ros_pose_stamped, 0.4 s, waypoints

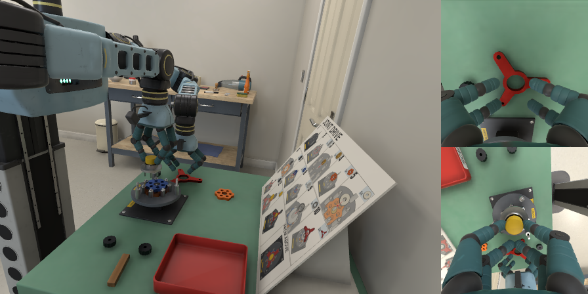R 366 -41 150, 0 0 -100, -99 15 0, 23, tips 19 -19 130, 19 19 131, -19 7 127, -19 -7 128. L 375 135 29, 0 0 -100, 100 5 0, 39, tips 18 27 112, 19 -27 112, -19 -27 112, -19 28 112. Base. Camera 647 -583 403, -20 92 -34, 97 24 9
right_pose: {position: {x: 0.3659, y: -0.0407, z: 0.1496}, orientation: {x: -0.654, y: 0.757, z: -0.001, w: 0.001}}
right_gripper: {position: 0.0227}
right_thumb: {thumb_x: 0.0188, thumb_y: -0.0195, thumb_z: 0.1303}
right_index: {index_x: 0.0186, index_y: 0.0194, index_z: 0.1306}
right_middle: {middle_x: -0.0186, middle_y: 0.0070, middle_z: 0.1275}
right_ring: {ring_x: -0.0186, ring_y: -0.0070, ring_z: 0.1278}
left_pose: {position: {x: 0.3750, y: 0.1352, z: 0.0286}, orientation: {x: -0.688, y: -0.726, z: 0.001, w: 0.002}}
left_gripper: {position: 0.0386}
left_thumb: {thumb_x: 0.0185, thumb_y: 0.0273, thumb_z: 0.1119}
left_index: {index_x: 0.0186, index_y: -0.0275, index_z: 0.1118}
left_middle: {middle_x: -0.0186, middle_y: -0.0273, middle_z: 0.1119}
left_ring: {ring_x: -0.0186, ring_y: 0.0276, ring_z: 0.1118}
base: {forward: 0.0000, left: 0.0000, turn_left: 0.000}

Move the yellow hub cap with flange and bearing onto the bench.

right_pose: {position: {x: 0.3583, y: -0.1735, z: 0.1228}, orientation: {x: -0.347, y: 0.938, z: -0.002, w: -0.008}}
right_gripper: {position: 0.0089}
right_thumb: {thumb_x: 0.0188, thumb_y: -0.0115, thumb_z: 0.1278}
right_index: {index_x: 0.0186, index_y: 0.0066, index_z: 0.1261}
right_middle: {middle_x: -0.0186, middle_y: 0.0053, middle_z: 0.1259}
right_ring: {ring_x: -0.0186, ring_y: -0.0054, ring_z: 0.1273}
left_pose: {position: {x: 0.3749, y: 0.1344, z: 0.0290}, orientation: {x: -0.687, y: -0.727, z: 0.004, w: 0.000}}
left_gripper: {position: 0.0382}
left_thumb: {thumb_x: 0.0185, thumb_y: 0.0269, thumb_z: 0.1113}
left_index: {index_x: 0.0186, index_y: -0.0276, index_z: 0.1120}
left_middle: {middle_x: -0.0186, middle_y: -0.0278, middle_z: 0.1118}
left_ring: {ring_x: -0.0186, ring_y: 0.0280, ring_z: 0.1115}
base: {forward: -0.0005, left: 0.0001, turn_left: 0.000}
